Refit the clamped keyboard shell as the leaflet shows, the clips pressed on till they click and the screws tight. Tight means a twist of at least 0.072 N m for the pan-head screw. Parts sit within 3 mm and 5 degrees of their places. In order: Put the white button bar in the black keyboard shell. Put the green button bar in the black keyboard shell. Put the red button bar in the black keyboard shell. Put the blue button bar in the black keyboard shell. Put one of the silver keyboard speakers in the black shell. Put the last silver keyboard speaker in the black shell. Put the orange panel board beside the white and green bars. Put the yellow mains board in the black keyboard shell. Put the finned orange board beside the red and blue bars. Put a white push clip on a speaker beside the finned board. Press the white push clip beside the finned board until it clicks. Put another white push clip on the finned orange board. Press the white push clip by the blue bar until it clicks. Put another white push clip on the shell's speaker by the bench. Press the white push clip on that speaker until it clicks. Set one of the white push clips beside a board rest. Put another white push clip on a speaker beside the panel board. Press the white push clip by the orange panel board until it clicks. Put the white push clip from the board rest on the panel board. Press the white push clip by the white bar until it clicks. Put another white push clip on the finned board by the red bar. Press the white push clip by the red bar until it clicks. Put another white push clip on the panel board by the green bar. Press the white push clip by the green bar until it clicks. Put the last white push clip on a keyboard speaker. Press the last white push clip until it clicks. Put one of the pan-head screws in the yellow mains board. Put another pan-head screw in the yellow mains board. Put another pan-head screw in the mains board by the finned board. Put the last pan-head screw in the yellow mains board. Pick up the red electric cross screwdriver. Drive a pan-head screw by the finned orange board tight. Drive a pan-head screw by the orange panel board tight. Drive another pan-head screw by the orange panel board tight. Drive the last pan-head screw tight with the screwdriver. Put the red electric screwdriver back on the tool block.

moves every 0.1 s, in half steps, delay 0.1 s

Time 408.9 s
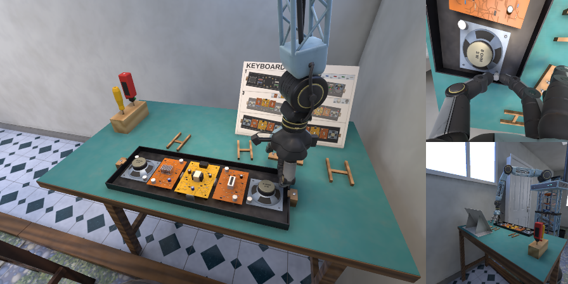C537 R544618362500600500512500599010t500481676i530618663m500514678r470615664e512438354

R498516499t500501500
R500512500t500499500i500501500m500501500
R500508500i500501499
R500504500t500498500m500501500
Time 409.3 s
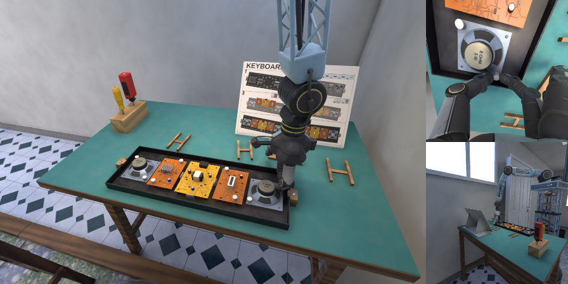C537 R544621362500600500512500599012t500480676i530617664m500515678r470615664e513441354

Rm500501500
Rt500497500m500502500
hold
Rt500497501
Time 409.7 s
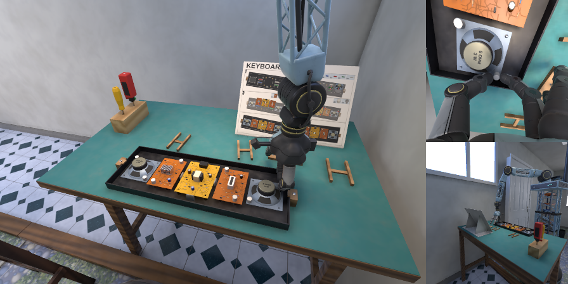C537 R544622362500600500512500599014t500479675i530618663m500517678r470615664e513441354

R498494499
R499486502t500497501
R501484506t500499500i500501499m500501500r500502499
R503486513t500501500i500504497m500502500r500505496
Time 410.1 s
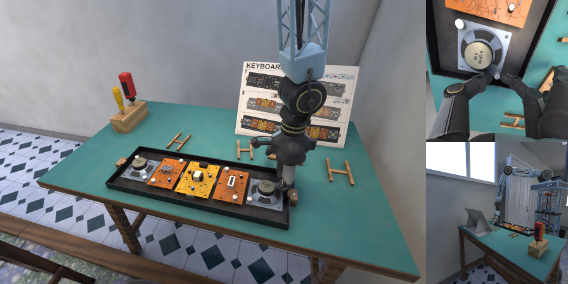C537 R544620363500600500512500599017t500477676i530618663m500518678r470616664e512439354

R503490521t500502500i500505495r500506495
R504494527i500505496r500506495
R502500523
R501506514i500505496r500503498
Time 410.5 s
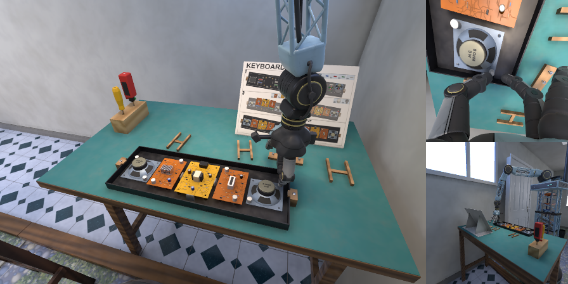C537 R545618367500600500512500599018t500478676i530621660m500519678r470622659e510439358

R500514503i500503497
R500520497
R500526497i500502498
R500528497t500498501
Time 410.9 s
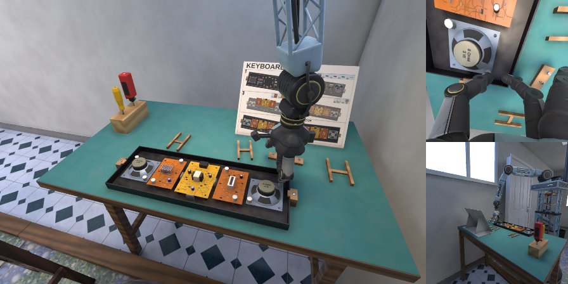C537 R545619367500600499512501599015t500481675i530622659m500519678r470625657e510441359

R500528500
R500528500t500496503
Rt500494504
R500526503
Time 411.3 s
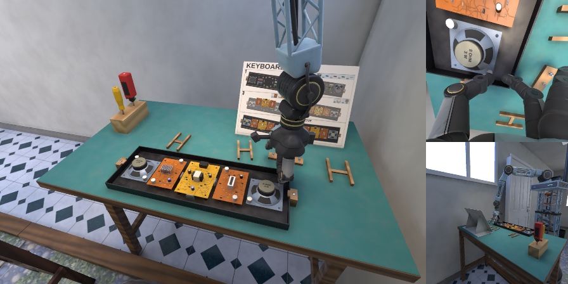C537 R545620367500600498512502599014t500482673i530622659m500519678r470624657e509441360

R500524503t500492505
R501510506
R501492506t500491506
R500474503
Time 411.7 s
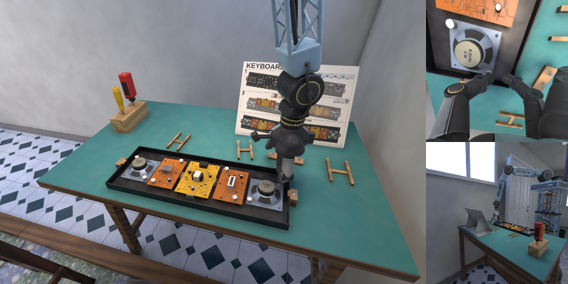C537 R545619368500600499512501599017t500479676i530622659m500519678r470624657e509440360

R498456499t500496502i500503497
R498452499t500503498
R498464499t500505497
R498482499
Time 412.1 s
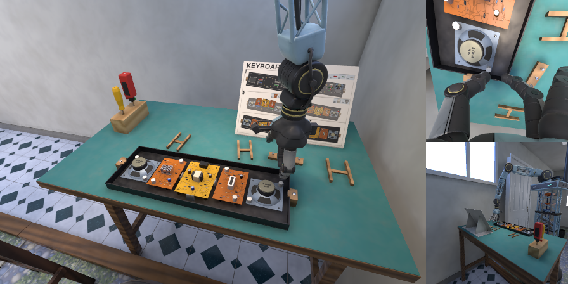C537 R544611368500600500512500599021t500475678i530622659m500519678r470624657e509431358

hold
Ri500504496
R500500500
hold
Rt500490504m500510503
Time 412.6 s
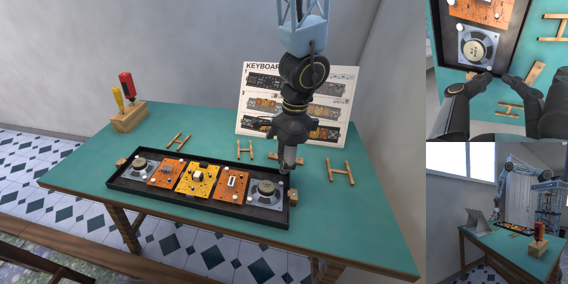C537 R544609368500600500512500599018t500478676i530622659m500519678r470624657e509430357

Rt500470507m500533506
Rt500444504m500556503
Rt500442498m500558497
Rt500455493m500541493
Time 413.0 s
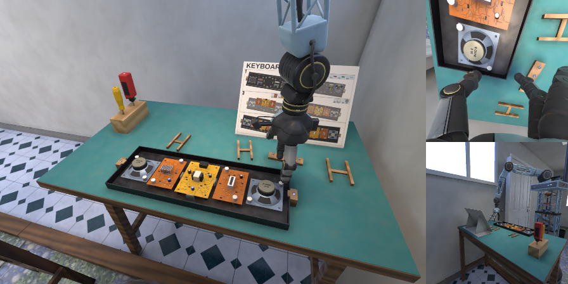C537 R544609368500600500512500599114t500433683i530622659m500571684r470624657e509430357

hold
Rt500488495
hold
R502500501t500498499i500503498m500499500e494502511
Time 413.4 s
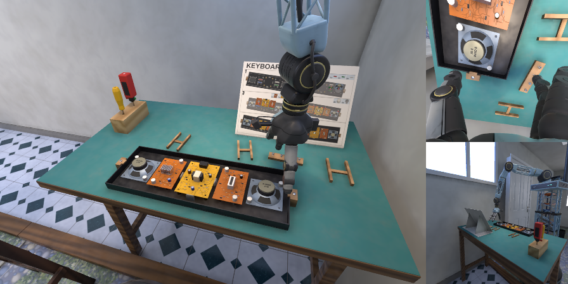C537 R544609368500600500512500599152t500409676i530622659m500590678r470624657e509430357

R505500507t500503499m500495500e493506515
R511500512500502500500t500507500m500491500e494508513
R513500513500504500500t500510500m500490500e495508512
R514500514498508499500t500510500m500490500e497510510
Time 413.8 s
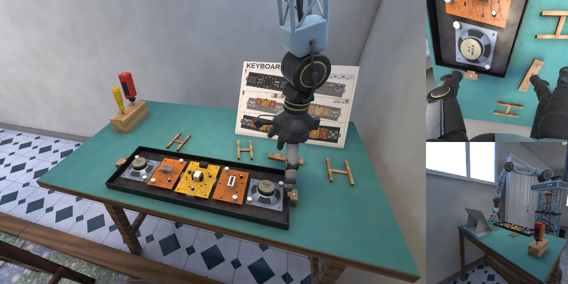C537 R546609370500600500513500599142t500416676i530624657m500581678r470624657e507431360

R514500514498510499500t500509500m500490500e495506509
R514502514500512500500t500507500m500490500e494512513
R514500514501514498500t500506500m500489500e493510515
R513500513501516498500t500506500m500489500
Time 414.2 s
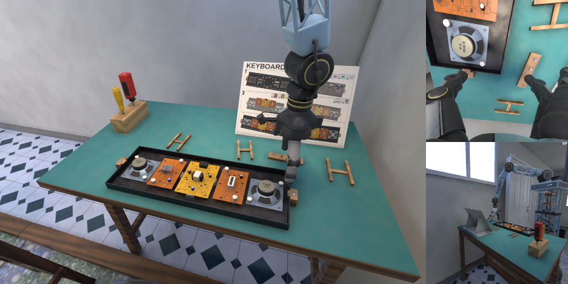C537 R550610373500600500522500597120t500425677i530625657m500568678r470624657e506433363

R513502513500518500500t500507499m500489499
R514502514500518500500t500508499m500489499
R514502514500518500500t500508499m500489500
R514500514500518500500t500508500m500489501
